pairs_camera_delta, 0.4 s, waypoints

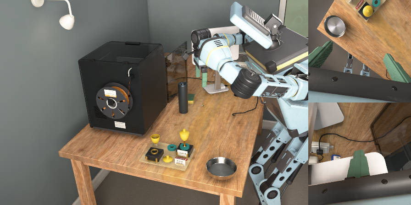R 327 -277 2318, -7 44 90, -98 14 -14, 0. L 224 -111 1551, 6 88 46, -12 -45 88, 110. Base. Camera 1082, -7 -88 -46

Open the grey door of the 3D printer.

R: position x=-3 y=-7 z=+15 rotation rx=+0.2 ry=+0.0 rz=+0.0 | L: position x=+0 y=+0 z=+0 | base forward=+0 left=+0 turn_left=+0.0
